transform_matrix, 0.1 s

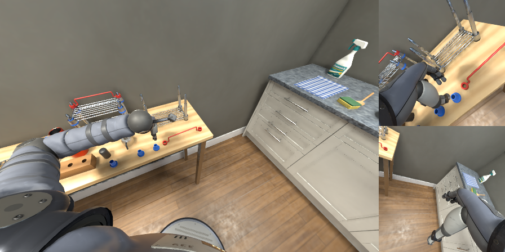R 330 -449 321, 0 0 -100, 99 14 0, 96, tips 15 -12 123, 21 106 124, 4 106 125, -13 107 122, -28 104 102. L 457 270 104, 1 1 -100, -87 -49 -1, 30, tips 15 -24 125, 24 -69 125, 6 -69 125, -10 -40 66, -22 -39 59. Camera 127 19 576, 66 16 -74, 24 -97 0
right matrix: -0.142 0.990 0.003 0.330 0.990 0.142 0.004 -0.449 0.003 0.003 -1.000 0.321; gripper: 0.096; thumb: 0.015 -0.012 0.123; index: 0.021 0.106 0.124; middle: 0.004 0.106 0.125; ring: -0.013 0.107 0.122; little: -0.028 0.104 0.102
left matrix: 0.486 -0.874 0.005 0.457 -0.874 -0.486 0.007 0.270 -0.003 -0.008 -1.000 0.104; gripper: 0.030; thumb: 0.015 -0.024 0.125; index: 0.024 -0.069 0.125; middle: 0.006 -0.069 0.125; ring: -0.010 -0.040 0.066; little: -0.022 -0.039 0.059

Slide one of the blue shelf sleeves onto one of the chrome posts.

right matrix: -0.143 0.990 0.003 0.330 0.990 0.143 0.004 -0.450 0.003 0.003 -1.000 0.321
left matrix: 0.505 -0.863 -0.002 0.444 -0.863 -0.505 0.005 0.274 -0.005 -0.001 -1.000 0.081; gripper: 0.031; thumb: 0.015 -0.023 0.125; ring: -0.010 -0.039 0.066; little: -0.021 -0.038 0.059
